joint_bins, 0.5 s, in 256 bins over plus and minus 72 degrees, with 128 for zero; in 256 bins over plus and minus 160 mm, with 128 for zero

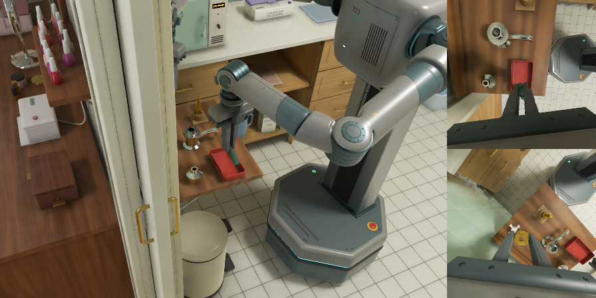R joints 89 44 -85 87 -91 94 -163, 674 -315 1013, -1 0 -100, -44 90 0, 40. L joints 76 11 -75 86 -105 101 -16, 624 -16 956, 0 0 -100, -100 -3 0, 11. Torso joints 744. Camera 1185 729 1858, -42 -58 -70, -83 55 5

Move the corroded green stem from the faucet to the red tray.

128 128 128 128 128 128 128 1 123 126 123 124 122 122 125 15 128
